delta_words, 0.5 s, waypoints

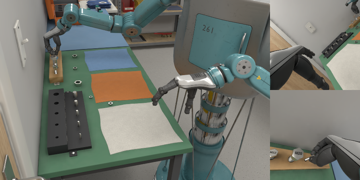R -376 523 1155, 0 100 0, -97 0 26, 5, tips 16 36 124, 21 56 124, 3 56 126. L 128 447 632, -41 91 -6, 90 42 15, 96, tips 15 12 123, 21 -106 124, 4 -106 125. Base. Camera 1430, 2 53 85, 100 -4 0

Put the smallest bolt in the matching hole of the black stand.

R right 8 up 56 near 2 close 5t499511496i499494498m501493496
